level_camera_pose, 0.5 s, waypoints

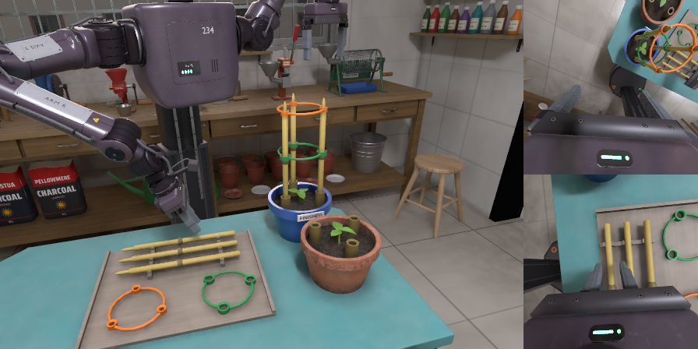R -192 469 725, 41 91 9, 21 0 -98, 32. L 165 84 943, 0 100 0, -83 0 -56, 110. Base. Camera 1324, -2 42 91, 100 4 0
R452617431541591509521500402032 L541521486500600500417500444110 B500500500

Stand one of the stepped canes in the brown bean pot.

R452624432541591509521500402032 L542521486
